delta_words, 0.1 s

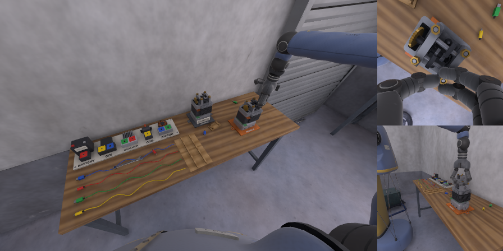R 453 575 699, 0 100 -1, 54 0 84, 0, tips 0 -12 157, 15 7 159, -15 7 159. Base. Head -4 47. Camera 781, 0 74 67, 100 1 0

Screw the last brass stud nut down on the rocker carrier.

R left 1 up 1 away 1 cw 3t500503499i500499499m500499499 B500500500 E501500
